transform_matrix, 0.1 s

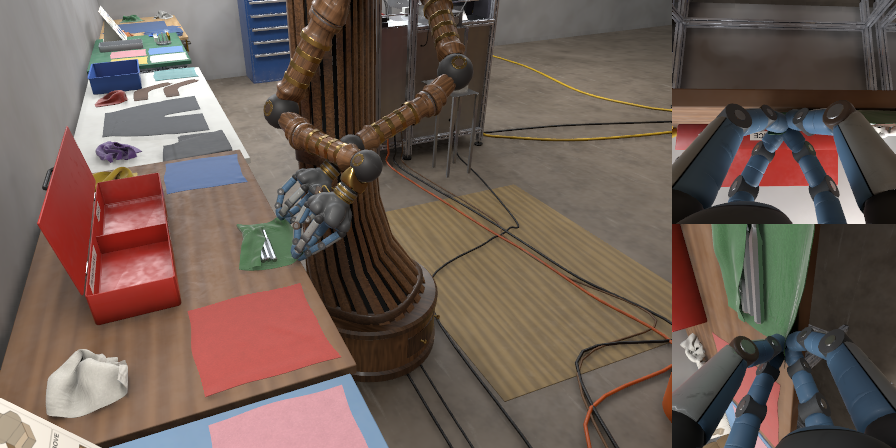R 107 -646 876, -44 -52 -73, 87 -6 -48, 0, tips 0 -10 181, 15 1 179, 3 8 183, -11 -1 182. L -35 -511 876, -50 -61 -62, 82 -12 -56, 6, tips 0 14 175, 8 2 172, 0 -11 174, -10 -1 173. Base. Camera 726 -1552 1599, -42 75 -51, 88 47 -3
right matrix: -0.205 0.874 -0.441 0.107 0.851 -0.064 -0.521 -0.646 -0.484 -0.482 -0.730 0.876; gripper: 0.000; thumb: 0.000 -0.010 0.181; index: 0.015 0.001 0.179; middle: 0.003 0.008 0.183; ring: -0.011 -0.001 0.182
left matrix: -0.264 0.823 -0.503 -0.035 0.787 -0.119 -0.606 -0.511 -0.558 -0.556 -0.616 0.876; gripper: 0.006; thumb: 0.000 0.014 0.175; index: 0.008 0.002 0.172; middle: 0.000 -0.011 0.174; ring: -0.010 -0.001 0.173
base: 0.000 0.000 0.000

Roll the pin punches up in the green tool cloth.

right matrix: -0.206 0.877 -0.435 0.106 0.854 -0.057 -0.518 -0.647 -0.479 -0.478 -0.737 0.877; thumb: 0.000 0.004 0.173; index: 0.001 0.000 0.171; middle: 0.000 -0.013 0.173; ring: 0.008 0.000 0.170
left matrix: -0.264 0.823 -0.504 -0.036 0.787 -0.118 -0.606 -0.511 -0.558 -0.556 -0.616 0.877; gripper: 0.000; thumb: 0.000 0.002 0.168; index: -0.006 0.000 0.163; middle: 0.000 0.006 0.162; ring: 0.006 0.000 0.162
